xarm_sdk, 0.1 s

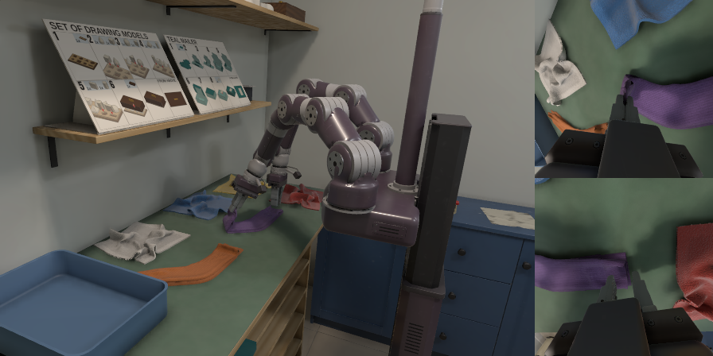R 436 -304 903, 1 10 -99, 0 -99 -10, 30. L 513 -70 938, 39 25 -89, -64 -62 -45, 5. Base. Camera -75 1094 1463, 35 -89 -29, -92 -38 5
right.set_servo_cartesian([435.9, -304.5, 902.5, -174.1, -0.3, -0.1])
right.set_gripper_position(275)
left.set_servo_cartesian([513.3, -70.1, 937.9, -152.9, -4.4, -48.4])
left.set_gripper_position(46)
base.move(0.0, 0.0, 0.0)

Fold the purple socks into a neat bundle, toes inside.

right.set_servo_cartesian([436.0, -304.4, 902.5, -174.1, -0.3, -0.1])
left.set_servo_cartesian([499.3, -82.8, 928.4, -148.2, -2.9, -47.1])
left.set_gripper_position(41)
base.move(-0.1, -0.2, 0.0)
